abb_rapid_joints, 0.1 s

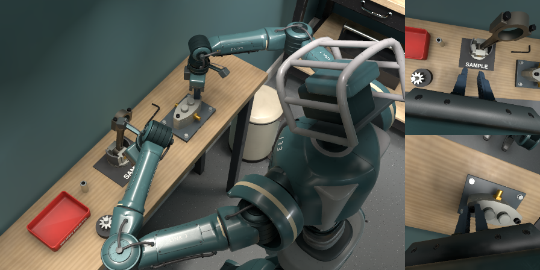R joints 84 25 -88 78 -95 89 -163, 532 -108 79, 0 1 -100, -60 80 1, 12. L joints 77 60 -71 125 -116 87 63, 466 233 156, 47 1 -88, 1 -100 0, 22. Torso joints 426. Base. Camera -155 707 1320, 37 -46 -81, -74 -67 4
T_ROB_R: MoveAbsJ [84.4,24.5,-87.7,78.4,-94.7,88.8,-163.3], vmax, fine, tool0;
T_ROB_R: g_MoveTo 11.6;
T_ROB_L: MoveAbsJ [77.2,59.8,-71.4,124.7,-116.4,87.1,63.0], vmax, fine, tool0;
T_ROB_L: g_MoveTo 22.3;
Set_torso [426.4];
Set_base [0.0,0.0,0.0];

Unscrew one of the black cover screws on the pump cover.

T_ROB_R: MoveAbsJ [84.3,24.6,-87.3,78.5,-94.9,89.0,-151.3], vmax, fine, tool0;
T_ROB_R: g_MoveTo 27.0;
Set_base [0.1,0.0,0.0];
